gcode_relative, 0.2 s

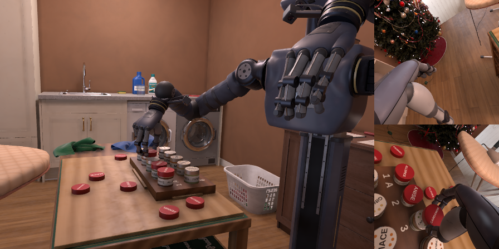R 480 -312 104, 1 0 -100, 93 37 1, 41, tips 15 19 124, 24 75 125, 5 74 125, -10 42 57, -22 41 51. L 545 225 301, 0 0 -100, -100 0 0, 96, tips 15 12 123, 21 -106 124, 4 -106 125, -13 -107 122, -28 -104 102. Base. Camera 956 428 334, -64 -75 -16, -76 65 4

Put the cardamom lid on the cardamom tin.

T1 G91 G1 X-9.1 Y5.0 Z-5.6 A-0.2 B-0.2 C-2.6 S26.2
T1 M100 (ring) -0.4 0.7 -1.0
